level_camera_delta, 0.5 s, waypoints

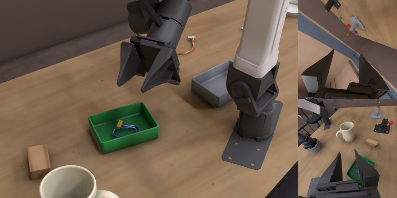R -32 483 645, -37 45 -81, -91 2 42, 40. L -289 472 257, -71 26 65, -50 46 -73, 75. Camera 624, -1 63 78, 100 1 0

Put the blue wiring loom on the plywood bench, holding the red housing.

R504519505541434548478
